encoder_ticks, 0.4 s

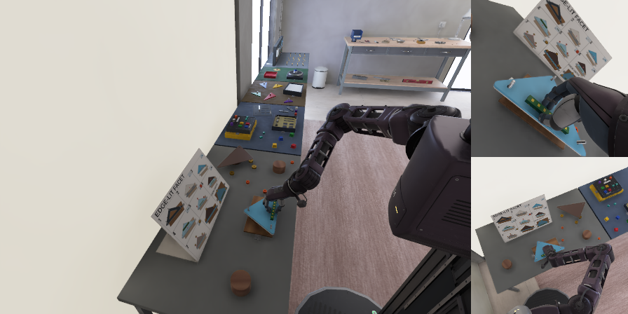R joints 64 48 -109 118 11 -61 90, 427 -102 813, 3 -2 -100, 98 18 3, 14, tips 13 25 104, 21 51 106, 6 51 106, -8 36 47, -18 36 43. Torso joints 701. Base. Camera 276 492 1501, 37 -72 -59, -90 -43 -3
2771,2589,808,3392,2170,1355,3076,14,13,25,104,21,51,106,6,51,106,-8,36,47,-18,36,43,701,0,0,2048

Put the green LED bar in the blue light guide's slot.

2794,2589,790,3398,2181,1355,3084,24,12,21,104,20,57,105,6,58,105,-8,34,54,-18,34,47,700,0,0,2048
